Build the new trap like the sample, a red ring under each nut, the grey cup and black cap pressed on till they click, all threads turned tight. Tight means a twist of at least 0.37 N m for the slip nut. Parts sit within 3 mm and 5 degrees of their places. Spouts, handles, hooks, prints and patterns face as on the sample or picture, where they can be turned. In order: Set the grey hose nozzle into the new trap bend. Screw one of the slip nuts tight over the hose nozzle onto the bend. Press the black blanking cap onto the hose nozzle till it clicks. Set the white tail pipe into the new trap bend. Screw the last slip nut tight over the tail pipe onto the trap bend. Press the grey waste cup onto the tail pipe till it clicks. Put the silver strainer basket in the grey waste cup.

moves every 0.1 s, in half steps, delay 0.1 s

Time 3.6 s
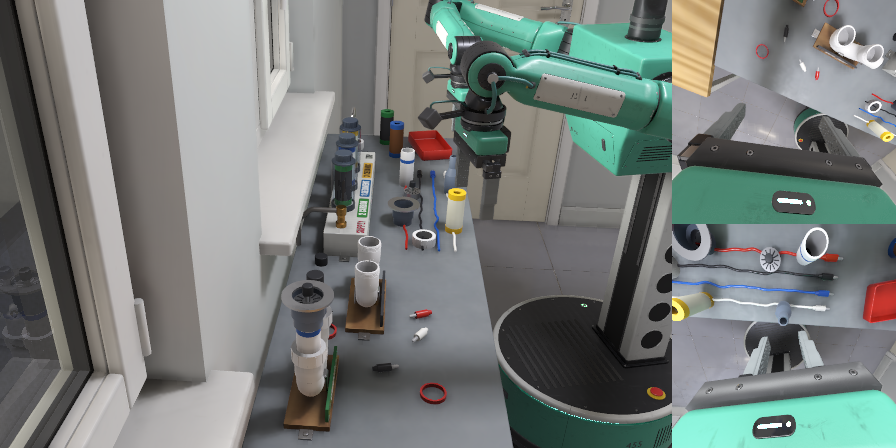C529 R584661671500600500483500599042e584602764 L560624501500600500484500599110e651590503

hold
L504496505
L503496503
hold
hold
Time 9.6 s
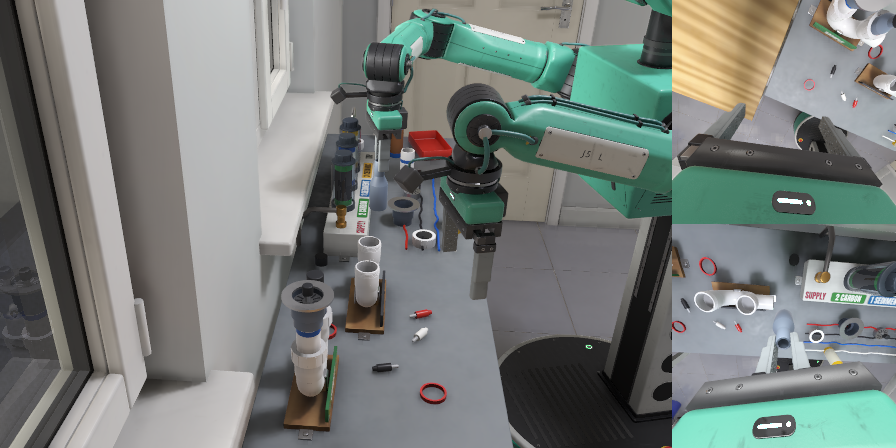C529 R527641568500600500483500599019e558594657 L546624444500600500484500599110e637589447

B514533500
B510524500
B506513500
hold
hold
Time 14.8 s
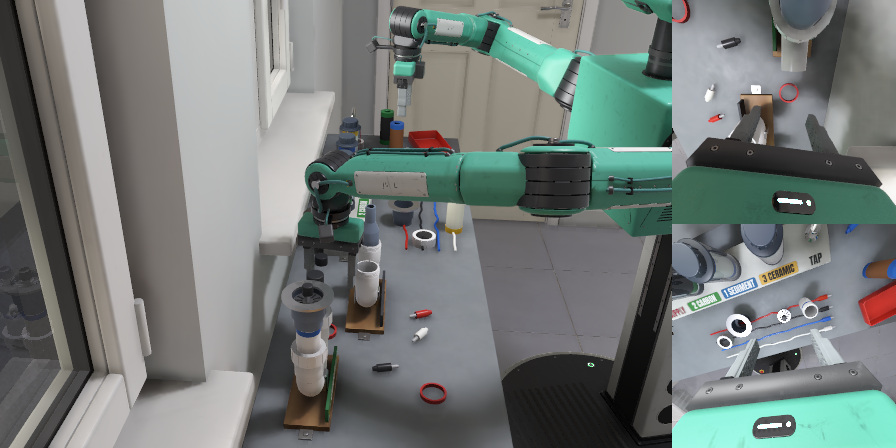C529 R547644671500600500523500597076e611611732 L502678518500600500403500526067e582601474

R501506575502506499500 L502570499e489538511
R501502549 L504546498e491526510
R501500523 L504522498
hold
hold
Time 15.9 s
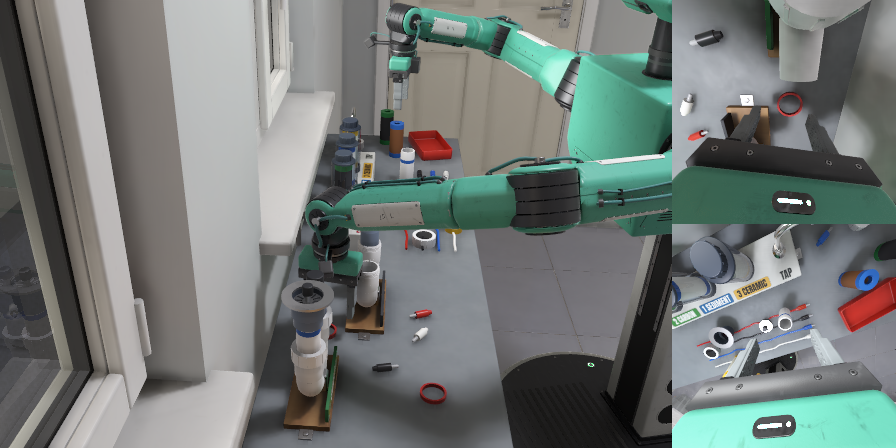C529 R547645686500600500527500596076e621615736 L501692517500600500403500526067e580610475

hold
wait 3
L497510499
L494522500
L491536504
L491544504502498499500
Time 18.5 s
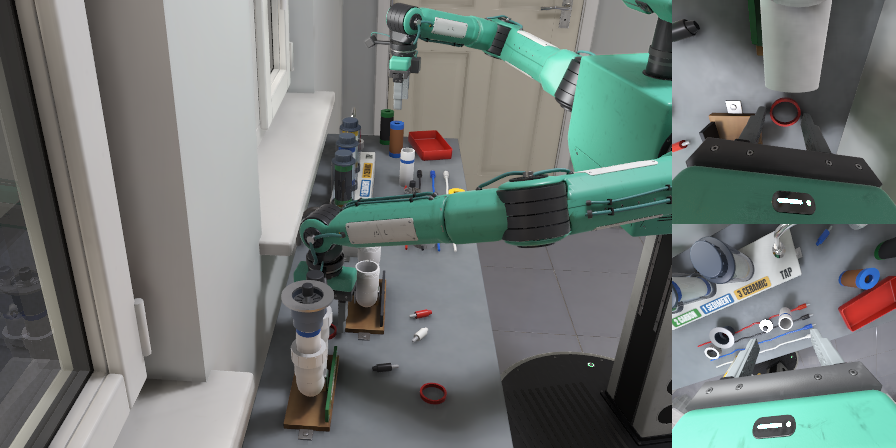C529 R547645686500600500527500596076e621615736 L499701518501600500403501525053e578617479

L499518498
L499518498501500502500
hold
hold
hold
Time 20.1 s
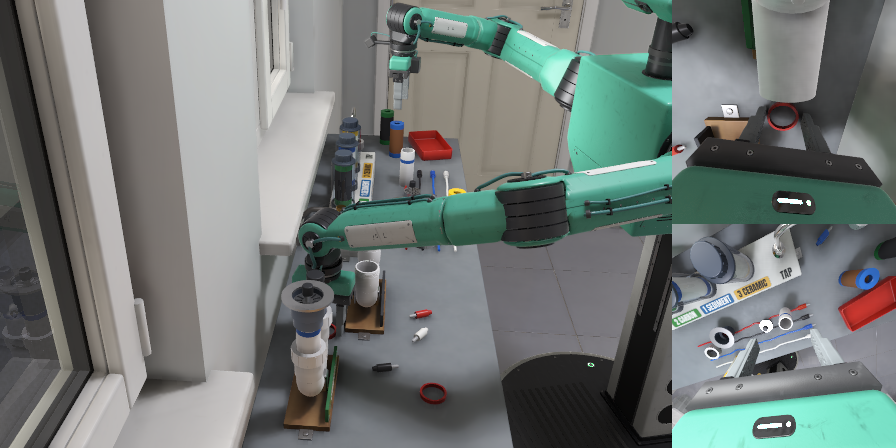C529 R547645686500600500527500596076e621615736 L498703517500600500403500525053e578617479

hold
hold
L502498499
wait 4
L503498501
L503498501500500500489
L503498501
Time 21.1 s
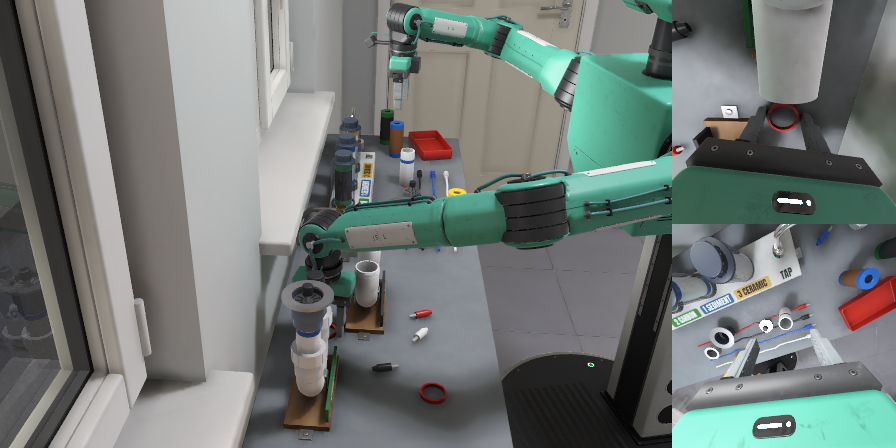C529 R547645686500600500527500596076e621615736 L498703518500600500403500525053e578618479

hold
hold
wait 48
L504494498
L504480498
L505460496
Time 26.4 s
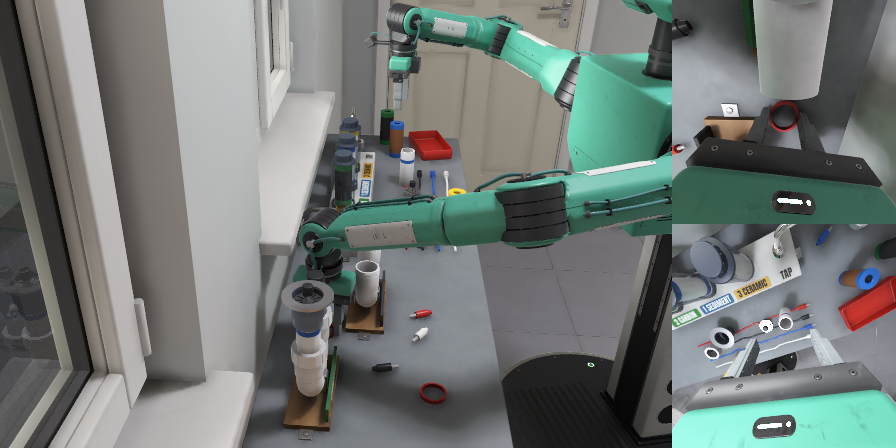C529 R547645686500600500527500596076e621615736 L499703518500600500403500525042e578617479

L510434494
L514412492e514448481
L512400493e511442489
L509396496e511444495
L506394498
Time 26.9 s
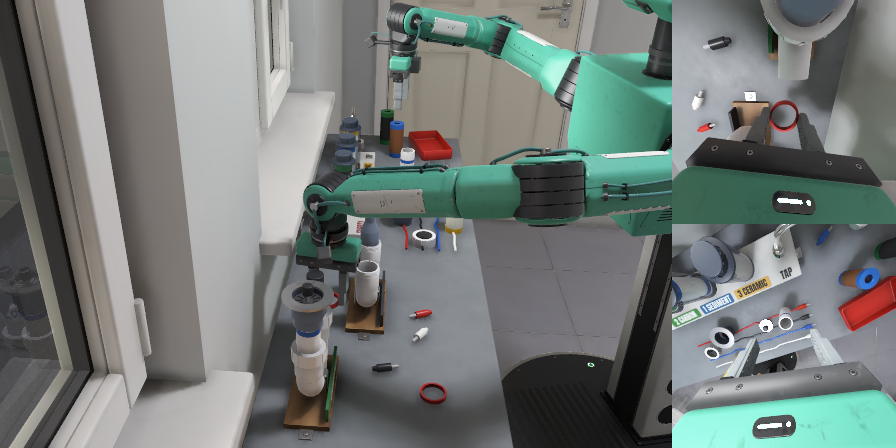C529 R547645686500600500527500596076e621614736 L501681517500600500403500525042e581606475

L504394498
L506394500
L510398504e509456507
L518410523e508454514
L530428546e507458517
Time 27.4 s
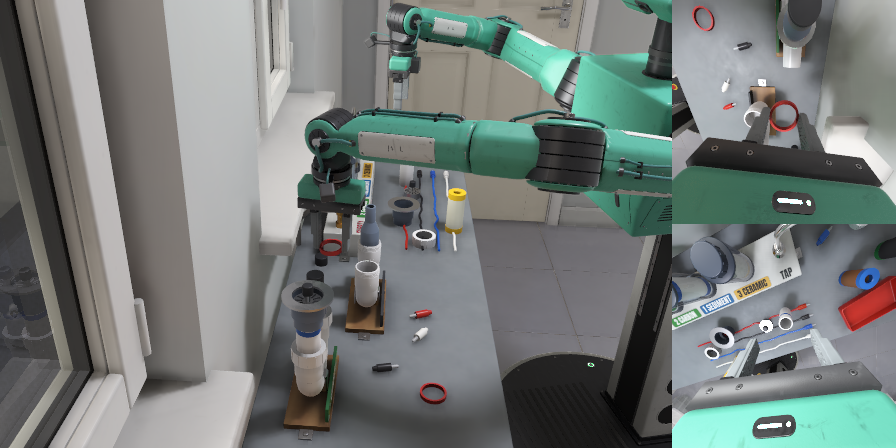C529 R547645686500600500527500596076e621615736 L502653518500600500403500525042e585592474

L541454568e503468518
L549476582e500476522
L552490589
L551494587
L545498577
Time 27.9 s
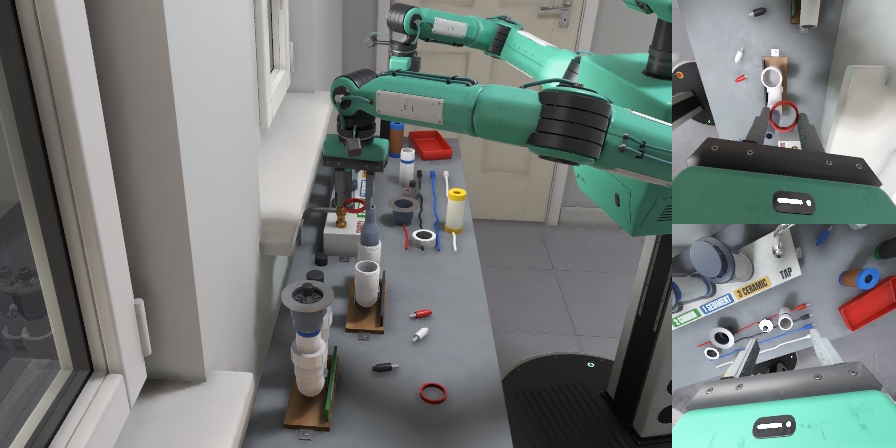C529 R547645686500600500527500596076e621615736 L514644539500600500403500525042e586583479

L538506560
L523518536
L511526515e495506509
L506518504
hold
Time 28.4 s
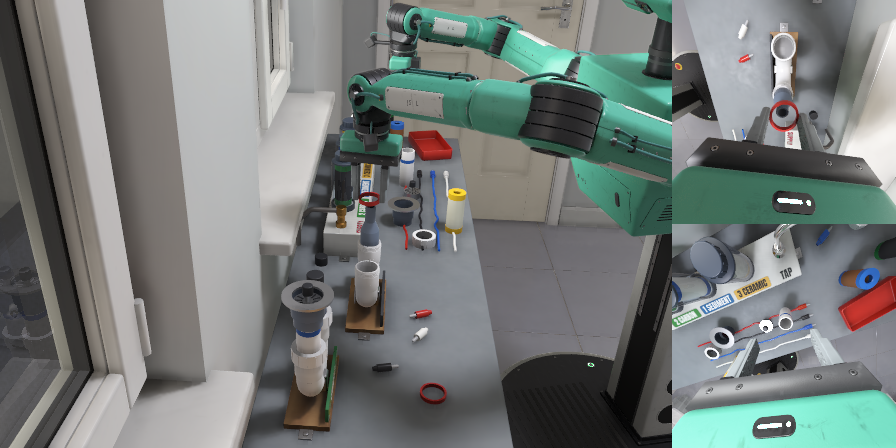C529 R547645686500600500527500596076e621614736 L521648551500600500403500525042e584582483

hold
hold
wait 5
L503500497
hold
hold
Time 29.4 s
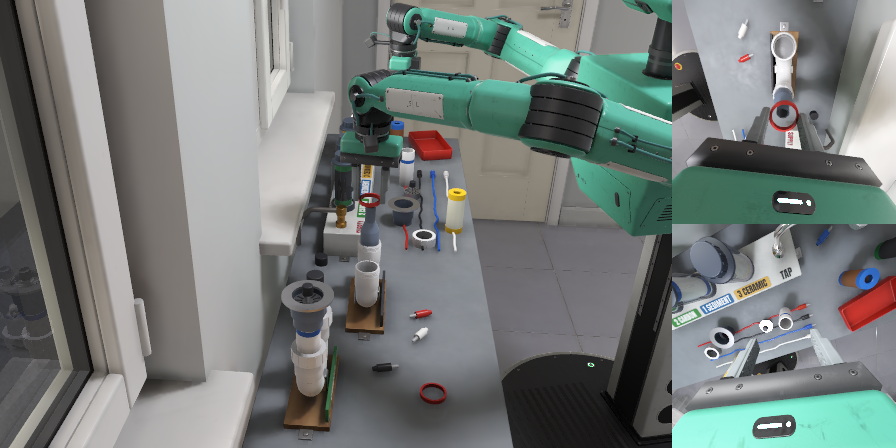C529 R547645686500600500527500596076e621614736 L521649551500600500403501525042e584582483

hold
L505510502501500502500
L506526504
L504542500
L504554498
L502550499
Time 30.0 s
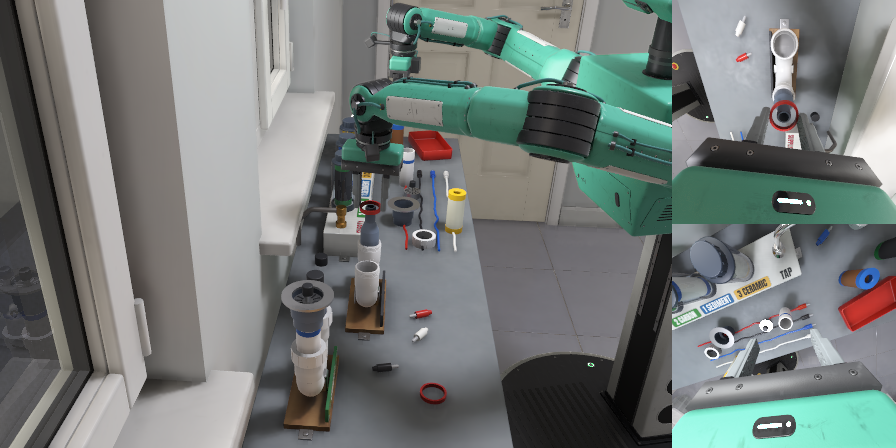C529 R547645686500600500527500596076e621614736 L521654551500600500403500525042e584584483

L502538499
L504520498
hold
hold
hold
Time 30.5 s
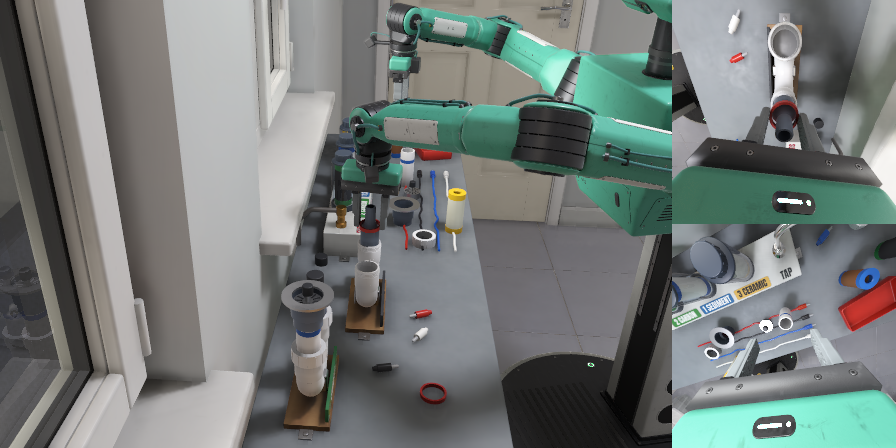C529 R547645686500600500527500596076e621614736 L521663551500600500403500525042e582589482

L502498499500502500519
hold
hold
hold
hold
hold
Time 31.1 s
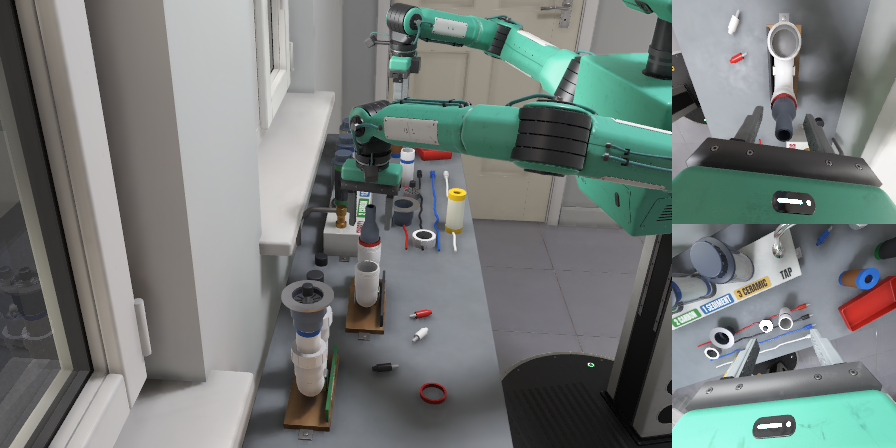C529 R547645686500600500527500596076e621614736 L521663551500600500403500526061e582589482

hold
hold
hold
hold
hold
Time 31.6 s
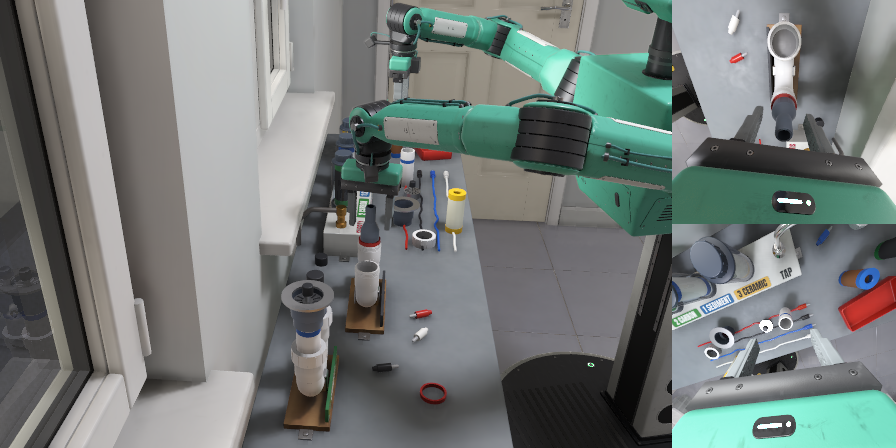C529 R547645686500600500527500596076e621614736 L521663551500600500403500526061e582589482

hold
hold
hold
hold
hold
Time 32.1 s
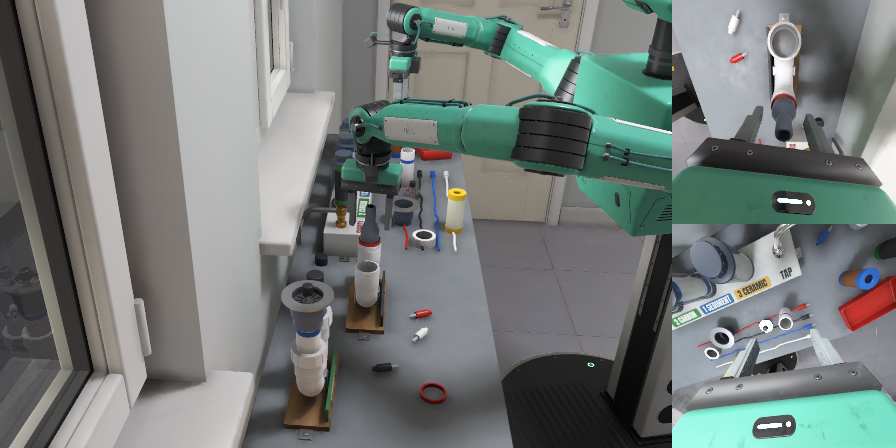C529 R547645686500600500527500596076e621614736 L521663551500600500403500526061e582589482

hold
hold
hold
hold
hold
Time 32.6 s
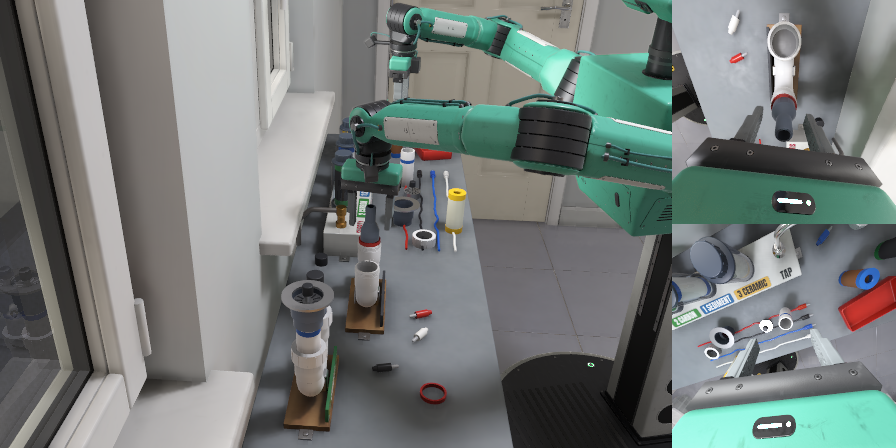C529 R547645686500600500527500596076e621614736 L521663551500600500403500526061e582589482

hold
hold
hold
hold
hold
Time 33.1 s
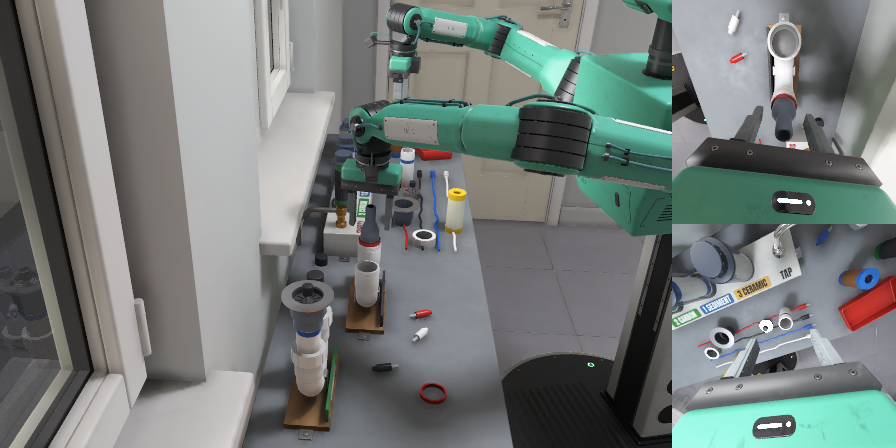C529 R547645686500600500527500596076e621614736 L521663551500600500403500526061e582589482

hold
hold
hold
hold
hold
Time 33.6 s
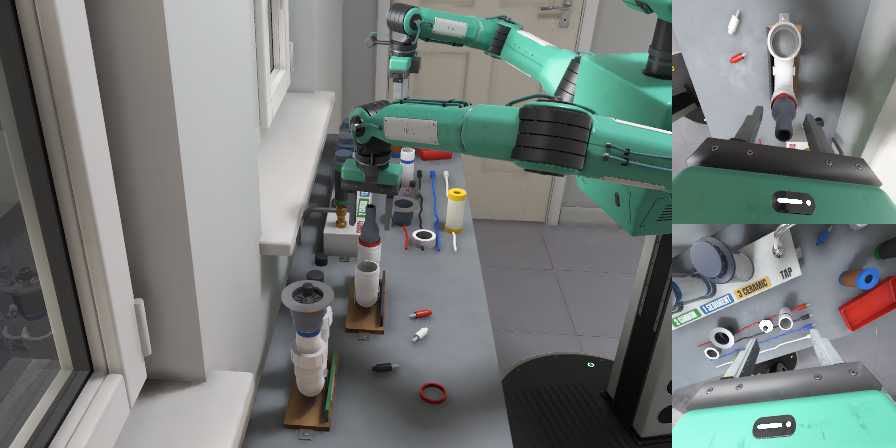C529 R547645686500600500527500596076e621614736 L521663551500600500403500526061e582589482

hold
hold
hold
hold
hold
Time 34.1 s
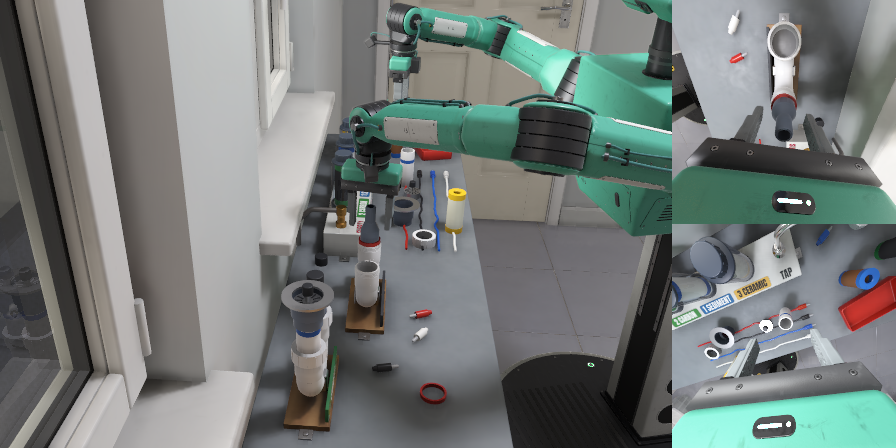C529 R547645686500600500527500596076e621614736 L521663551500600500403500526061e582589482

hold
hold
hold
hold
hold
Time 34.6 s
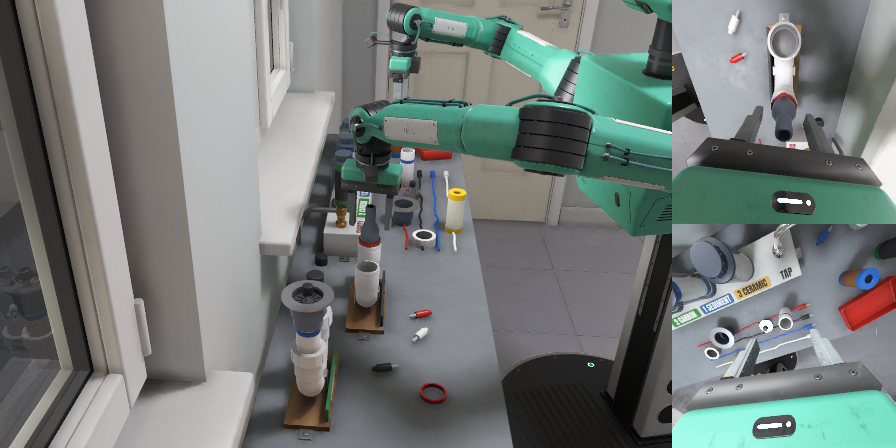C529 R547645686500600500527500596076e621614736 L521663551500600500403500526061e582589482

hold
hold
hold
hold
hold
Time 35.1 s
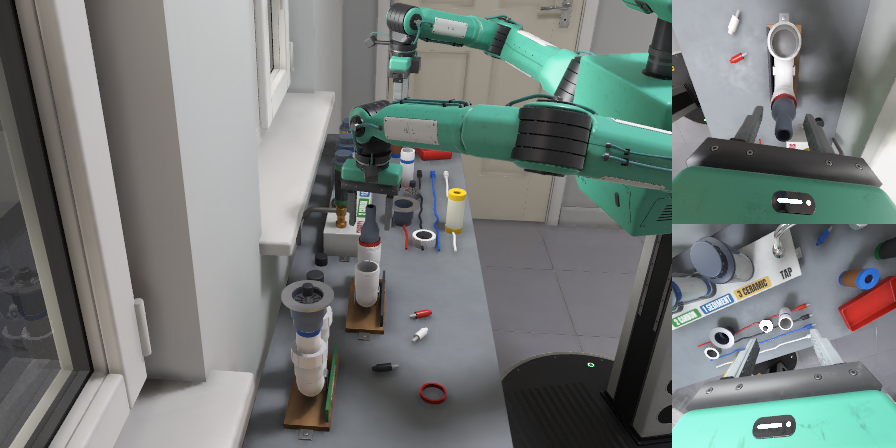C529 R547645686500600500527500596076e621614736 L521663551500600500403500526061e582589482

R495498515500502500500 L503480497e502488506
R487498536500504500500 L503458497
R479500560501510502500 L504434498
R472500579501512502500 L505422496
R466500590500514500500 L510430483500504500500
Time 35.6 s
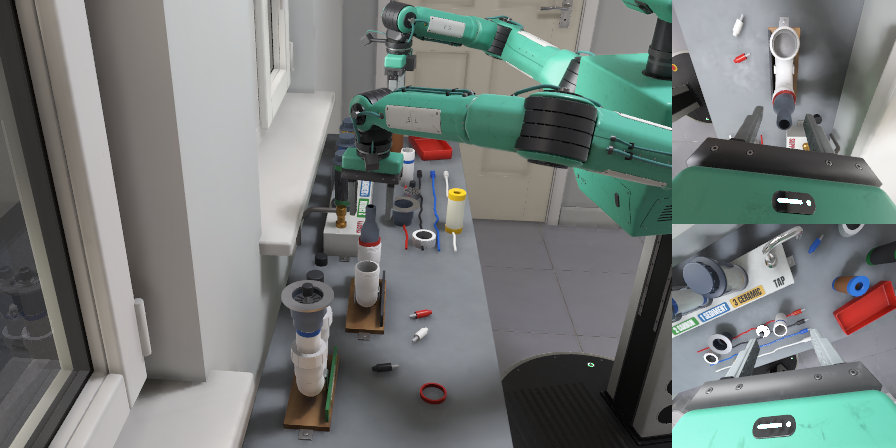C529 R543646693500600500531500595076e623615737 L522655551500600500403500526061e584585482

R463500595500514500500 L519450468500510500510e521476476
R463500595503514501500 L533466448500522500500e530482453
R463502595503516501500 L544476428500532500500e538492435
R465510592503518501500 L549480419500536500500e543500426
R464518591503518501500 L550480417500536500500e546504427
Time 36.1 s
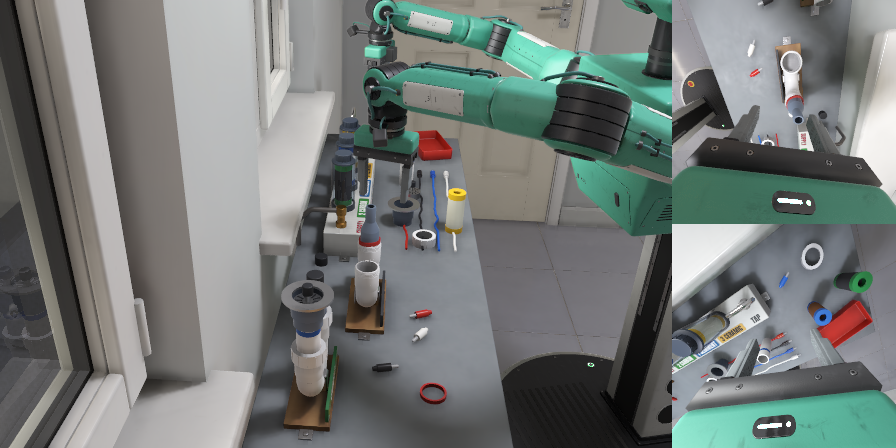C529 R533647720500600500544500590076e622615736 L528642540499600500409499541071e592579471

R465532588503520501500 L551480419499534498500e552504427
R469546582501520502500 L550480417499534498500e554508430
R474562573501512502500 L552480416499536498500e557510433
R478572561 L552480416499536498500e560512436
R483584548503502501500 L550480417499536498500e562514440
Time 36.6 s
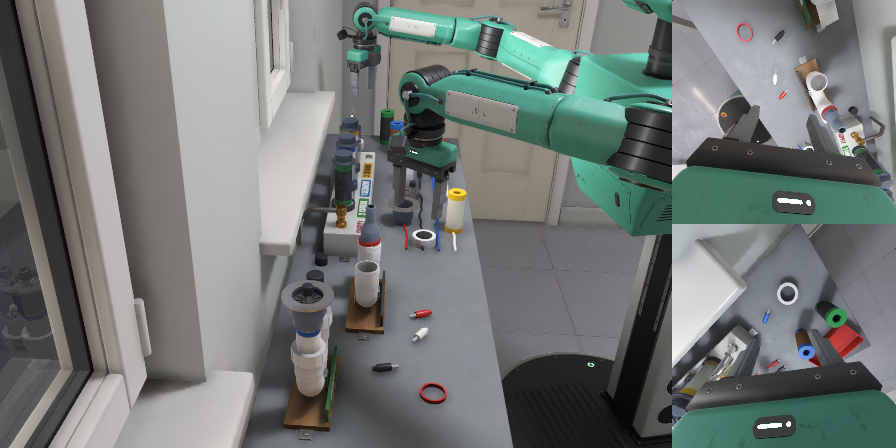C529 R524658743500600499558500582076e616615734 L541637517499600500428499570071e607580450

R486592534 L551480419502534499500e563518444
R491594521 L553480418500534500500e565520447
R498586510 L550480417499536498500e564520452
R502566504 L549480419499534498500
R502542499 L546482427499530498500
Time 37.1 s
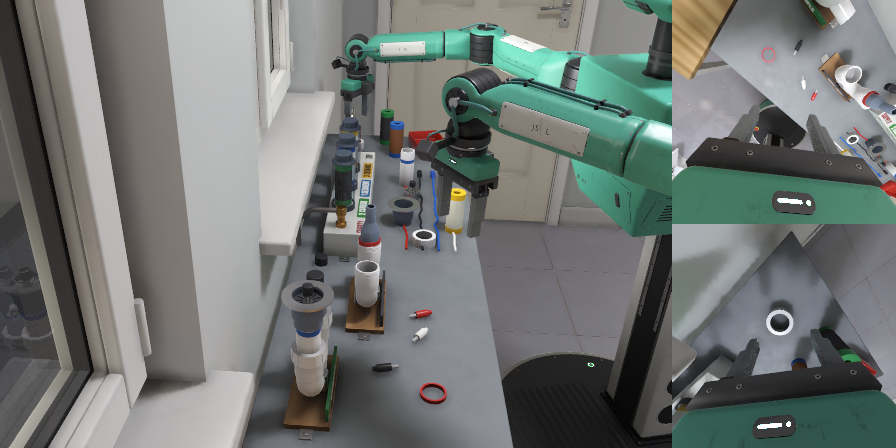C529 R520683752500600500559500581076e611619733 L555632494499600501456499590071e627585434

R502520499 L535488444499524498500
L523492462500516500500
L511496480
hold
L502498499
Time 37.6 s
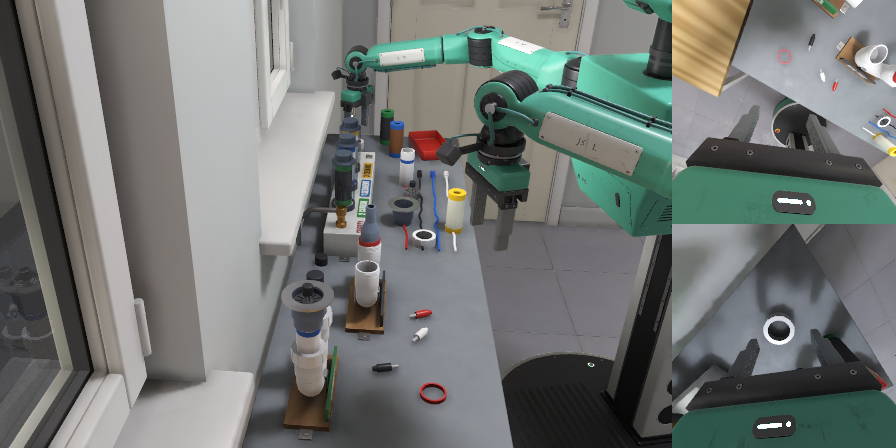C529 R520689752500600500559500581076e610620732 L563629481499600501474499597071e638590427

hold
hold
hold
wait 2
R500506494
R500518489
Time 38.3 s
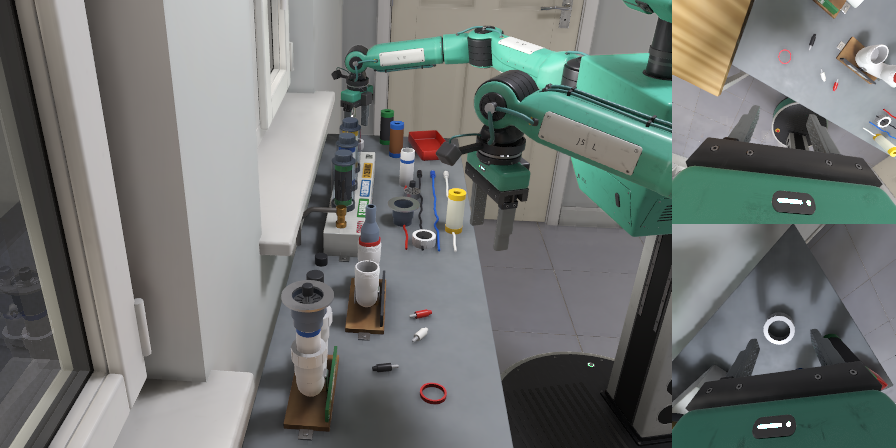C529 R520689752500600500559500581076e610620732 L563629481499600501474499596071e638590427

R499532487
R498538490
R500532494
R501522497
hold
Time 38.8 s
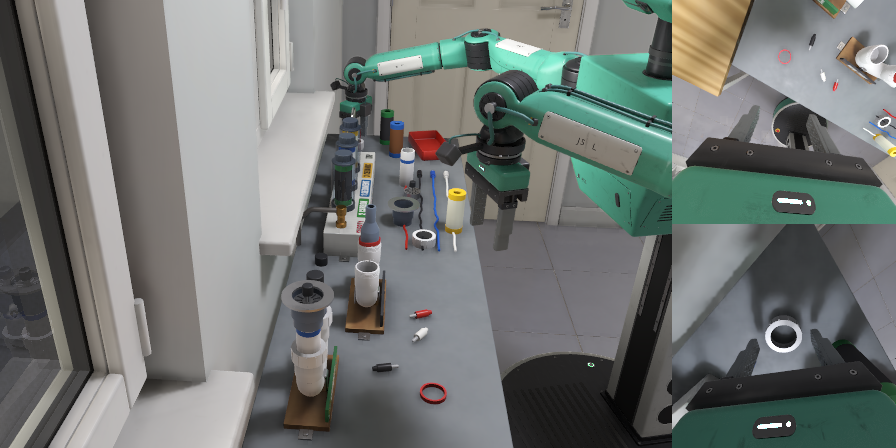C529 R519698750500600500559500581076e609622731 L563629481500600501474499596071e638590427

hold
R501496497
hold
R502498499500500500463
hold
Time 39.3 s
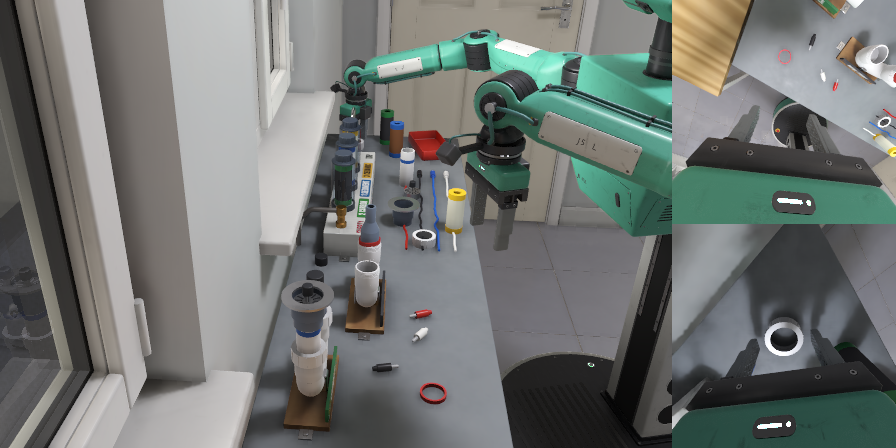C529 R519700750500600500559500581076e608622731 L563629481499600501474499596071e638590427

hold
hold
R501492497
R501476497
R504454498
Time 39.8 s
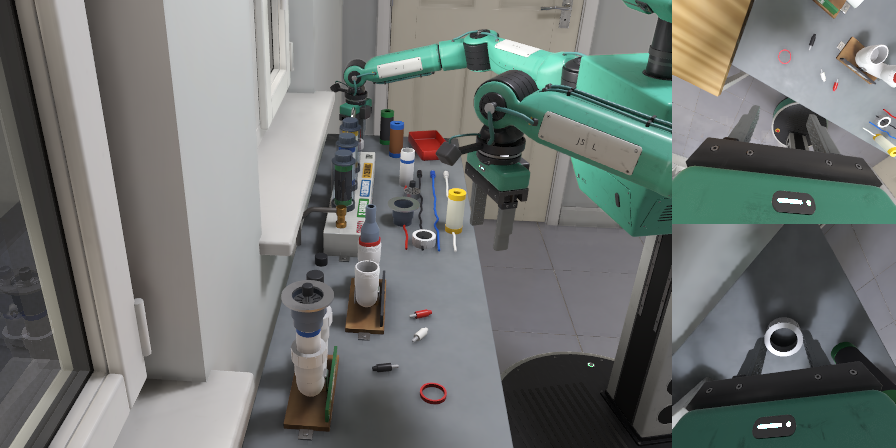C529 R519699750500600500559500581053e608622731 L563629481500600501473499596071e638590427

R508426499e512480508
R512402497e518478506
R516390496e519480505
R517390495e513482505
R518390491
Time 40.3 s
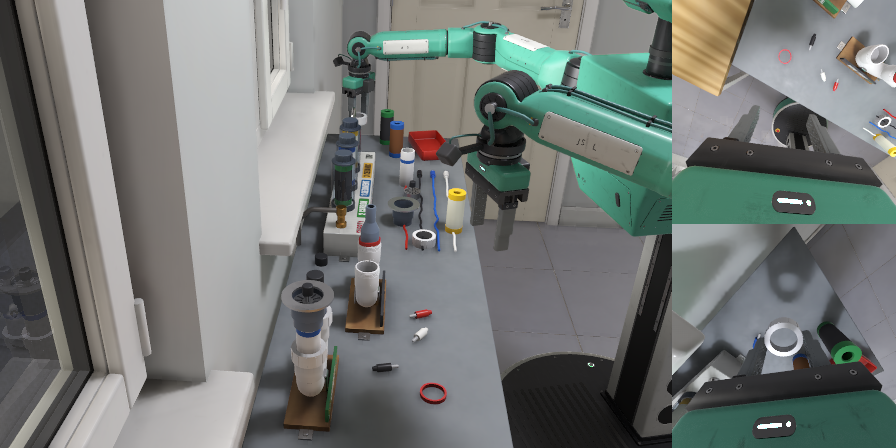C529 R522675750500600500559500581053e613617734 L563629481500600501473499596071e638590427

R519394479500498500500
R525406455500492500500
R531424429499488498500
R534446410499484498500
R534466399497480499500
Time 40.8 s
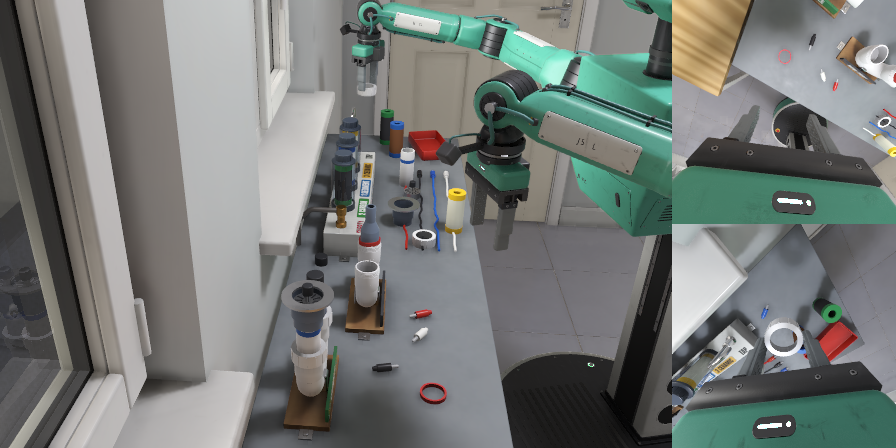C529 R528650738500600501553500585053e619615736 L563629481500600501473499596071e638590427

R532474394497480499500
R531480392500482500500
R530482390498482501500
R525484388497482499500
R518486387497482499500
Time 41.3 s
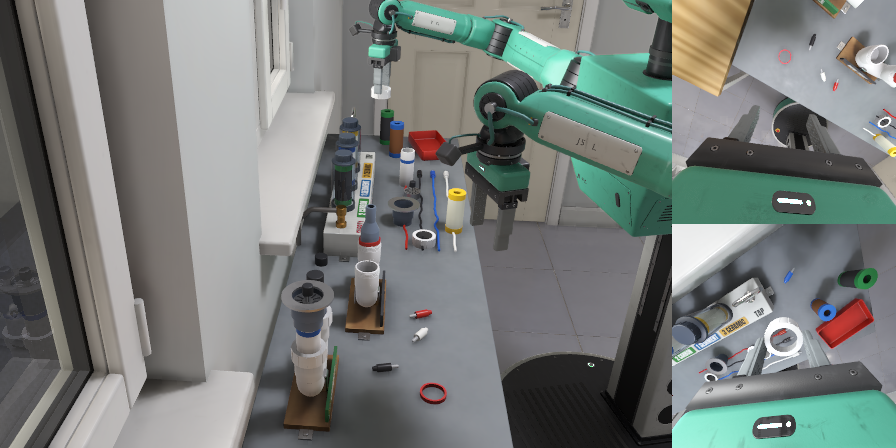C529 R536644709499600501537500593053e623616737 L563629481500600501473499596071e638590428

R512490387499480498500e464482487
R507492385499478498500e454476482
R503492386497476499500
R499494388497478499500
R495496388498480501500
